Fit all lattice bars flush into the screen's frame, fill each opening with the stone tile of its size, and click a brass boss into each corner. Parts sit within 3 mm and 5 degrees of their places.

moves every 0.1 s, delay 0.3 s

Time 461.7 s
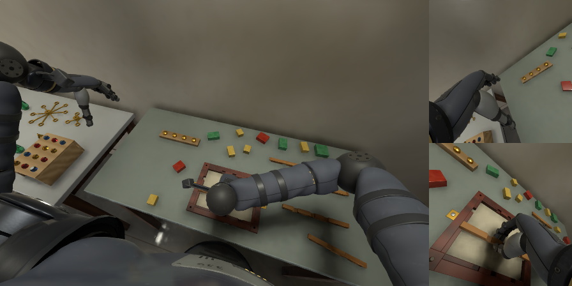C553 R508651305498600494535507593009t515532625i525555625m506557625r490541557l479539556e578585293 L413587347500600500472500404096t515512623i521394624m504394625r487393622l472396602e378592273

R500503499
R500503499
hold
hold
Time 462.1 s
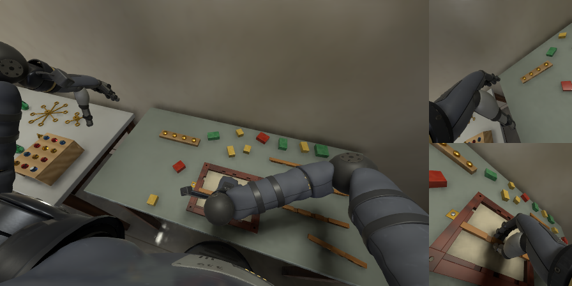C553 R508652304500600502535498594009t515533625i525555625m506557625r490541557l479539556e576587293 L413587347500600500472500404096t515512623i521394624m504394625r487393622l472396602e378592273

R500500500
hold
Rt502517495i498491497m500493497l500499501
Rt501506499i499497499m500497499
Rt500499500i500501500m500501500l500501500
Rt500498500i500502500m500502500l500501499
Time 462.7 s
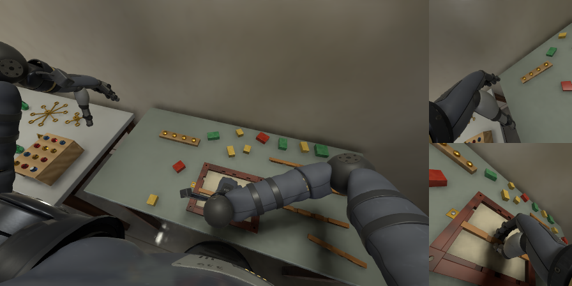C553 R507653304500600502535498594009t515533625i525555625m506557625r490541557l479539556e576587293 L413587347500600500472500404096t515512623i521394624m504394625r487393622l472396602e378592273

Rt500497500i500503500m500503500
Rt500496500i500504500m500504500l501500500
Rt500491500i500513500m500511500r500499504l501500502
Rt500494500i499512500m500510500l501501503
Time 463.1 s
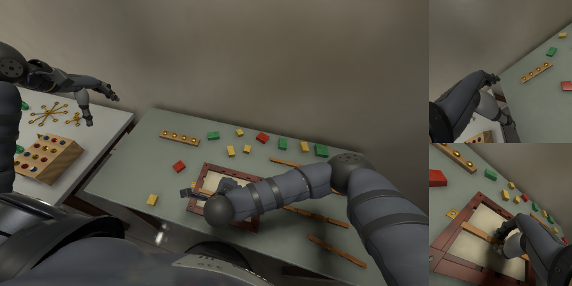C553 R507653304500600502535498594013t515530625i525557626m506559625r490541557l478539555e576587293 L413587347500600500472500404096t515512623i521394624m504394625r487393622l472396602e378592273

Rr500499507
Rm500503500l500500502
Rr500500504
Rl500500501
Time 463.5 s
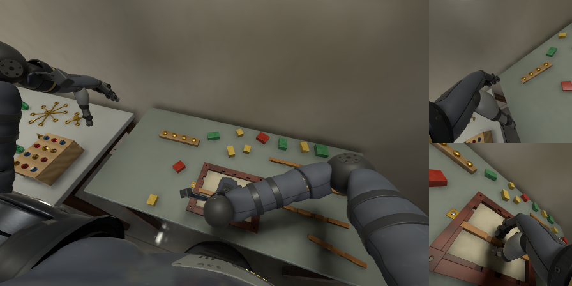C553 R507653304500600502535498594030t514523625i525568626m506568625r490541560l479539557e576587293 L413587347500600500472500404096t515512623i521394624m504394625r487393622l472396602e378592273

Rr500500502
Rr500500501
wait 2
R500498500
R500493500499500500500
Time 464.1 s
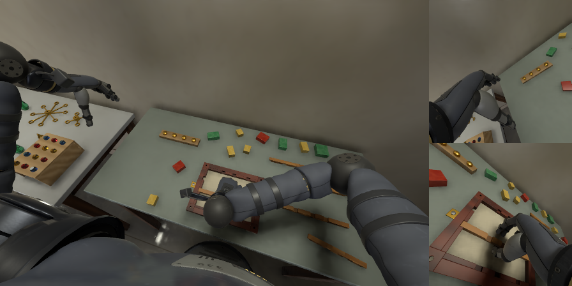C553 R507653304500600502535498594034t514522625i524571626m506571625r490540566l478539559e576587293 L413587347500600500472500404096t515512623i521394624m504394625r487393622l472396602e378592273

R501487500498501500500e500488505
R504480499499506500500e496478510
R508475499500513500500e493471513
R517480497500521500500e494472511
R525488495499528500500e498478507
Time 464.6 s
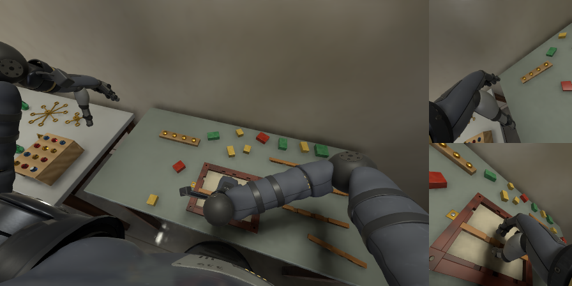C553 R508649304500600500537500593034t514522625i524571626m506571625r490540566l478539559e575582295 L413587347500600500472500404096t515512623i521394624m504394625r487393622l472396602e378592273

R530493493499531500500e501479505
R532496493500531500500e503478504
R532498493500531499500e506479503
R531499493499531499500e509482501
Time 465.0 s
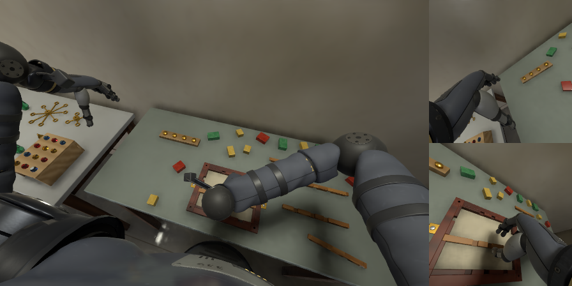C553 R516642302500600500566500575034t514522625i524571626m506571625r490540566l478539559e575571299 L413588347500600500472500404096t515512623i521394624m504394625r487393622l472396602e378592273

R531500494499532500500e514487498
R532500494500532500500e521495494
R532500494500531500500e523493493
R532500493500531500500e523492492
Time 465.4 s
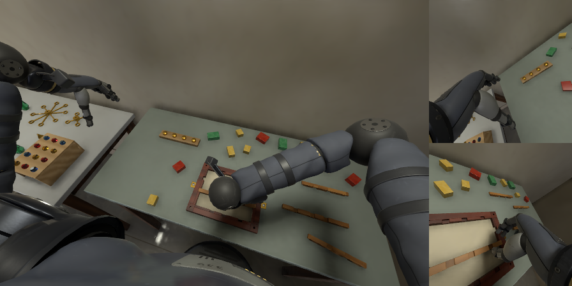C553 R528641300500600500590500543034t514522625i524571626m506571625r490540566l478539559e577565299 L413588347500600500472500404096t515512623i521394624m504394625r487393622l472396602e378592273

R531500493500531500500e524490491
R531500493499531500500e525490489
R531500494499531500500e527494486
R531500494500531500500
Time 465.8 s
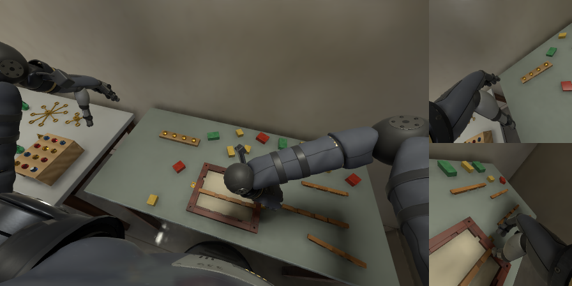C553 R543641296500600501600500491034t514522625i524571626m506571625r490540566l478539559e589560295 L413587347500600500472500404096t515512623i521394624m504394625r487393622l472396602e378592273

R531499494500530500500
R531500493500530500500
R531500493500531500500
R531500493500531500500
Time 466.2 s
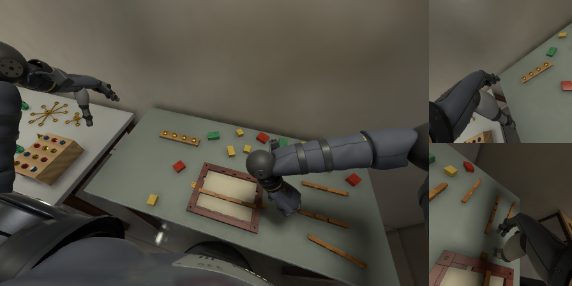C553 R557641294500600501585500447034t514522625i524571626m506571625r490540566l478539559e603558288 L413587347500600500472500404096t515512623i521394624m504394625r487393622l472396602e378592273

R531500494500531500500
R531501493500530500500
R531502493500530500500
R531504493500531500500
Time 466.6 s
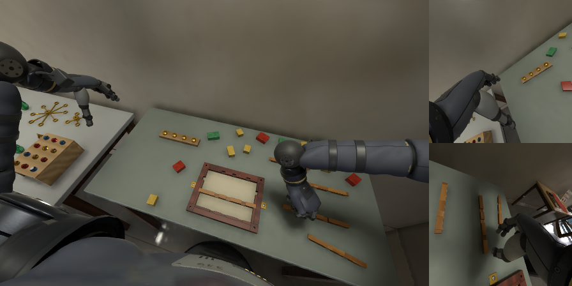C553 R570641291500600501551500414034t514522625i524571626m506571625r490540566l478539559e616559276 L413587347500600500472500404096t515512623i521394624m504394625r487393622l472396602e378592273

R531506494500531500500
R529509495500530500500
R522515495500527500500
R514518496500522500500
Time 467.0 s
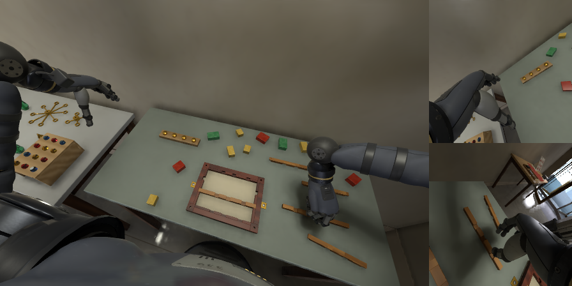C553 R584642288500600500507500400034t514522625i524571626m506571625r490540566l478539559e627559261 L413587347500600500472500404096t515512623i521394624m504394625r487393622l472396602e378592273

R507512499500513500500
R502504500
hold
hold
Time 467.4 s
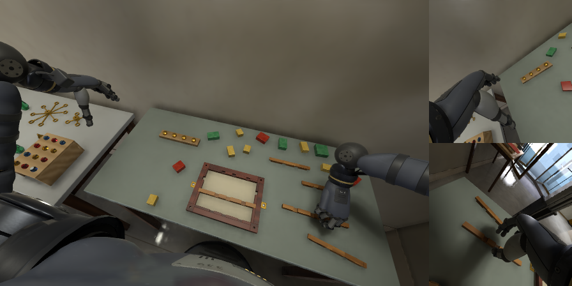C553 R592648286500600500470500405034t514522625i524571626m506571625r490540566l478539559e630562254 L413587347500600500472500404096t515512623i521394624m504394625r487393622l472396602e377592273

R498506500
R497511500500499500500
R498512500
R499510501
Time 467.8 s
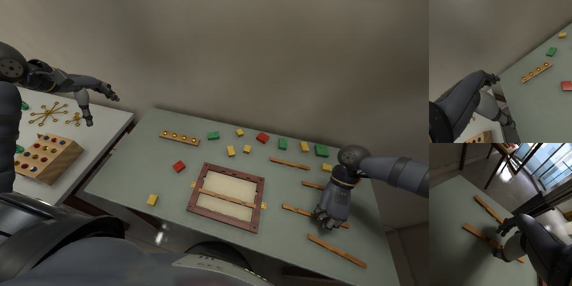C553 R592649286500600500469500405034t514522625i524571626m506571625r490540566l478539559e630563254 L413587347500600500472500404096t515512623i521394624m504394625r487393622l472396602e378592273

R500509500
R500506500
R500503500
hold
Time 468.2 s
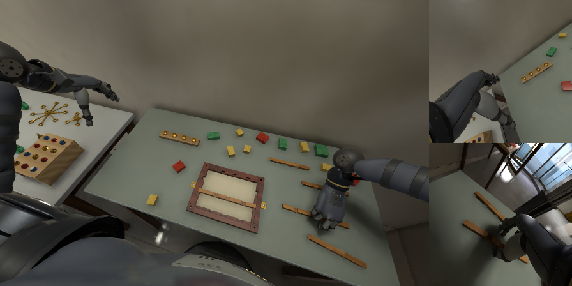C553 R591654287500600500470500405034t514522625i524571626m506571625r490540566l478539559e629565255 L413587347500600500472500404096t515512623i521394624m504394625r487393622l472396602e378592273

hold
hold
Rt501507500i500494500m500495500
hold
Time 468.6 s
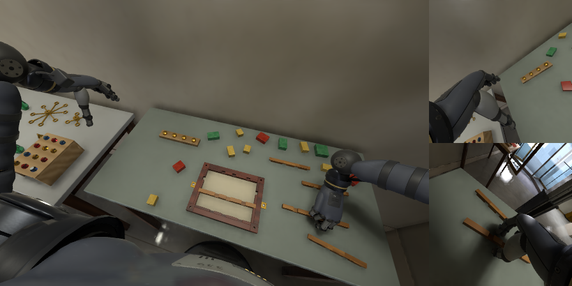C553 R591655287500600500470500405034t514522625i524571626m506571625r490540566l478539559e629565256 L413587347500600500472500404096t515512623i521394624m504394625r487393622l472396602e378592273

Rt500507500i500493500m500495500
Rt500506500i500493500m500494500
Rt500506500i500494500m500495500
Rt500506500i500493500m500494500
Rt500506499i500493499m500494499
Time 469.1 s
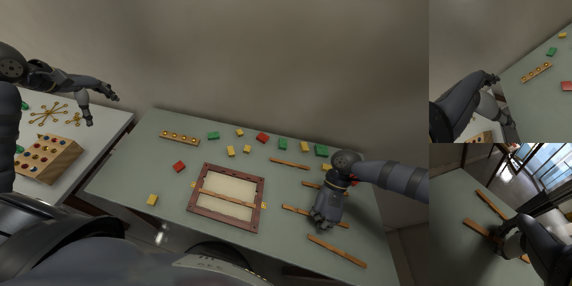C553 R591655287500600500470500405018t515530625i524563626m506565626r490540566l478539559e629565256 L413587347500600500472500404096t515512623i521394624m504394625r487393622l472396602e378592273

Rt500501499i500498499m500494500
Rt500507498i499495498m500498499
Rt501516495i498493498m500496498r500500498l501500498
Rt502524492i498489497m499493496r500500497
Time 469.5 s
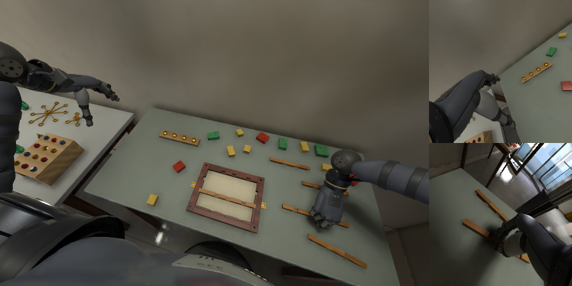C553 R591655287500600500470500405011t515532625i525558626m506559626r490540566l478539559e629565256 L413587347500600500472500404096t515512623i521394624m504394625r487393622l472396602e378592273

Rt503525491i497488496m499490495l501500497
Ri497487495r500500497
Rr500500497l501500498
Rl500500498
